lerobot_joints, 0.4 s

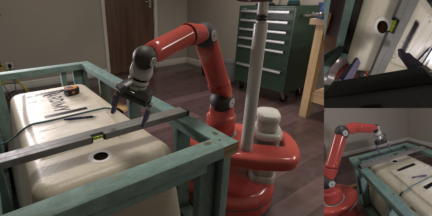R joints -58 23 4 79 -19 71 -16, 386 458 657, 31 -2 -95, 94 -13 31, 110. Torso joints 132. Camera 83 1270 1036, 20 -90 -38, -98 -21 -1
{"j1.pos": -58.2, "j2.pos": 22.7, "j3.pos": 3.8, "j4.pos": 79.0, "j5.pos": -18.8, "j6.pos": 71.1, "j7.pos": -15.6, "grip.pos": 100, "t1.pos": 132.1}

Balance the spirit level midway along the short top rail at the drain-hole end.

{"j1.pos": -49.4, "j2.pos": 27.3, "j3.pos": 0.7, "j4.pos": 70.5, "j5.pos": -3.3, "j6.pos": 62.4, "j7.pos": 3.5, "grip.pos": 100, "t1.pos": 132.1}
